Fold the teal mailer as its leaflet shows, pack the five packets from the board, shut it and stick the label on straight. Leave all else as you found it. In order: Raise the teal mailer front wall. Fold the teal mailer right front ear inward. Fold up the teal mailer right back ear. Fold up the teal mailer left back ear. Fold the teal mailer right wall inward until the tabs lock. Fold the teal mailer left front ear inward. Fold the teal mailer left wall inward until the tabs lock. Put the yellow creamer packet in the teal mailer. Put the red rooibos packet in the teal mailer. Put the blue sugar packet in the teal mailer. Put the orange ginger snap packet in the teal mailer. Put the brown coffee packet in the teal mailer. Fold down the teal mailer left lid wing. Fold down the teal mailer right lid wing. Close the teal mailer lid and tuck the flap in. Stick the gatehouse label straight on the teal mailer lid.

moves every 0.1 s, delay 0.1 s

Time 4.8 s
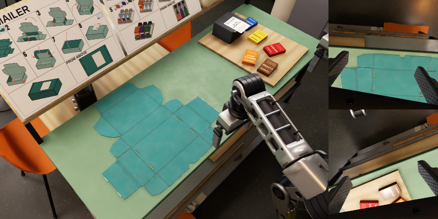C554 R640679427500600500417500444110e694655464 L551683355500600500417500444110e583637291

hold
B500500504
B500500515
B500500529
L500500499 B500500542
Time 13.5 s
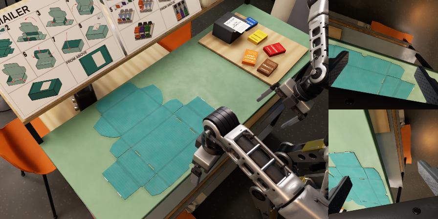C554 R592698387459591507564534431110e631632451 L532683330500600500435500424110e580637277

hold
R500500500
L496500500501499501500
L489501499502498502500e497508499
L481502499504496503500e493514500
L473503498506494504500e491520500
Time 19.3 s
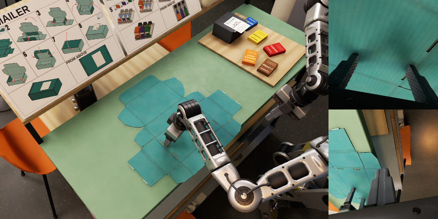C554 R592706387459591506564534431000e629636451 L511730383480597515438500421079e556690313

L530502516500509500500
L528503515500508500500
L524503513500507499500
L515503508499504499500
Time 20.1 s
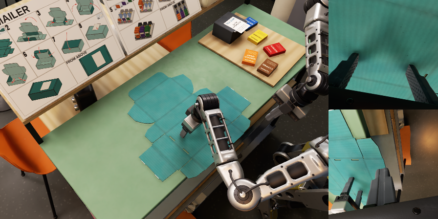C554 R592706387459591506564534431000e629636451 L526731391483597518428500431079e557693314

L485488491500498500500
L471489483500495500500
L464497478500493500500
L473509483500495500500
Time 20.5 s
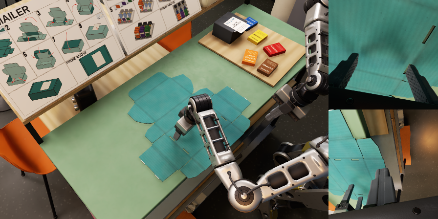C554 R592706387459591506564534431000e629636451 L517727385483597516431500427080e556690313

L488516492
L497512498500499501500
L501506501
L508506505500501500500
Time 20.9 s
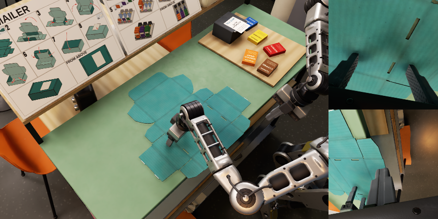C554 R593706387458591506564534431000e629636451 L512731382481597516434500425080e556690311

L517506511500503499500
L524506516499504499500e499503505
L527506518499505499500
L525506516499505499500
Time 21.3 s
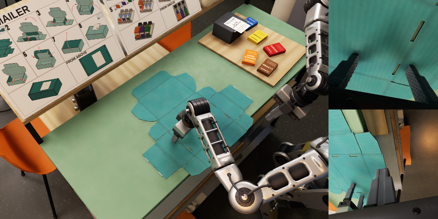C554 R593706387459591506564534431000e629636451 L519730386482597517431500428079e556690312

L523506514500504499500
L515506509
L507506504
L503506502499501499500
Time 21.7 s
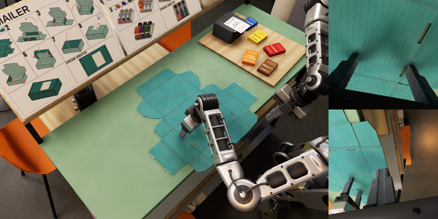C554 R592706387459591506564534431000e629636451 L525731391482597518428500431079e556692314

hold
hold
R495513497501499502500 L503508501
R489526494501499505500 L503510501
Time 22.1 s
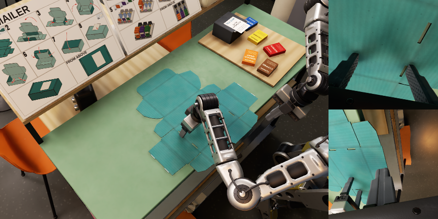C554 R592706387458591506564534431000e629636451 L525731391483597518428500431079e556692314

R485537491501499507500 L502513501
R483544489501498507500 L502515501
R481546488501497508500e486542484
R481544491501497508500e491554494
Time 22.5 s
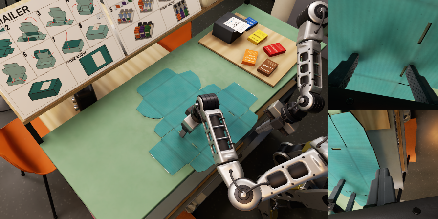C554 R586724382449586507562542434000e624644444 L525731391482597518428500431079e556692314

R480530500500499505500e498544504 Le502507501
R480512510500500503500e504526512 Le503506501
R485493512
R490480509
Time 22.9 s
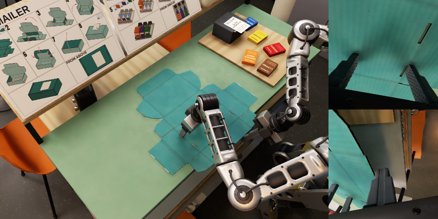C554 R578733383443582507560547435000e622662445 L525731391482597518428500431079e556693314

R488475511
R484477515
R480480518
R477483521 L504515500
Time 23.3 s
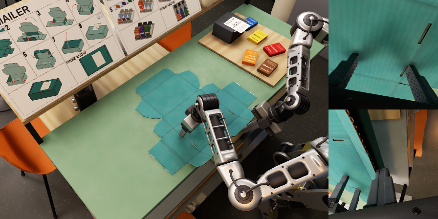C554 R575724387443582505561546436000e624657449 L525731391481596519428500430079e557693314

R476490524
R477495524
R477501524
R479507523
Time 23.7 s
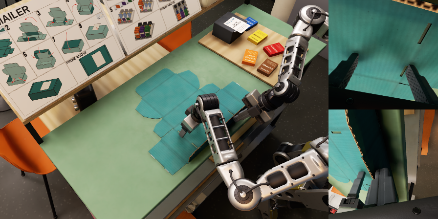C554 R566719395443582506560547435000e627654454 L525731391481596519428500430079e557693314

R482512520e503504506
R486515516e502504504
R489515512
R491515510
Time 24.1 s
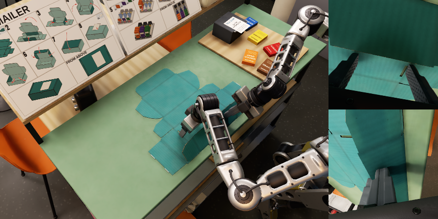C554 R560723402442582505560547435000e628656457 L525731391481596519428500430079e557693314

R491518510
R491521511
R492520510
hold
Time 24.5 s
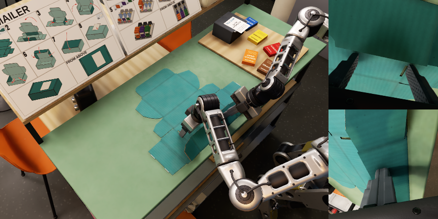C554 R559724402441581505560548436000e628658457 L525731391481596519428499430079e557693314

R493519509
hold
R493519508
hold
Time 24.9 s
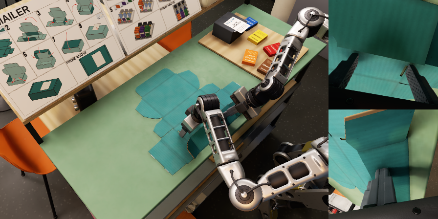C554 R559725403441581506560548436000e628658457 L525731391481596519428499430079e557693314

hold
R494517507
hold
hold
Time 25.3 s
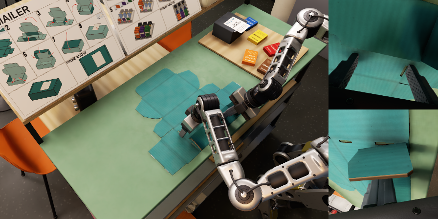C554 R558727403442581506560548436000e628659457 L525731391481596519428499430079e557693314

hold
hold
hold
hold
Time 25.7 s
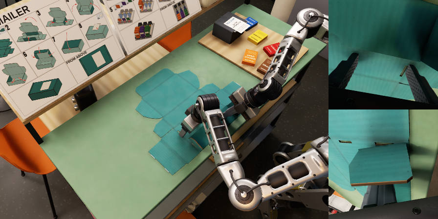C554 R558727403442581506560547435000e628659457 L525731391481596519428499430079e557693314

hold
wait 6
R496511505
R499502502
R503491498
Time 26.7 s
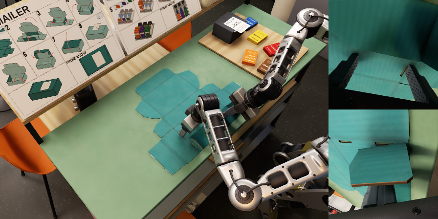C554 R558726403442581506560547435000e628659457 L525731391481596519428500430079e557693314

R510484490
R516482484
R516488482e498488495
R513495484
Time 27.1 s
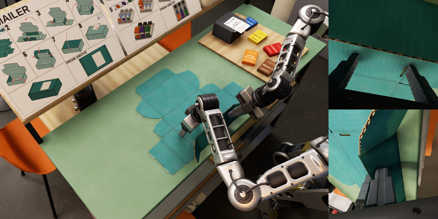C554 R564720398442582506560547435000e628656456 L525731391481597518428500430079e557693314

R511500487
R510502490500500499500
R512505491498500496500
R515506493497501493500
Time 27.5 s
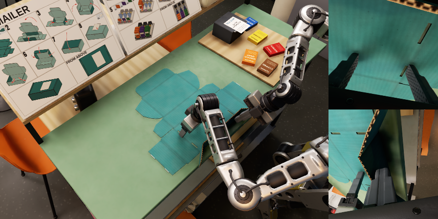C554 R569719393443582506560546435000e626654454 L525731391482597518428500430079e557693314

R519507497495502489500
R522507499493502486500
R524508501493502485500
R525509501493501485500
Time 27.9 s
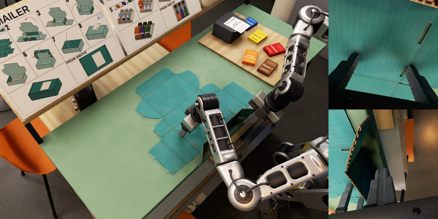C554 R579722391459591500565530430000e627656456 L525731391482597518428500430079e557693314

R527511501493501484500
R527512502493501484500e506509511
R523511502494501487500e506508509
R517509502496500490500e505507507
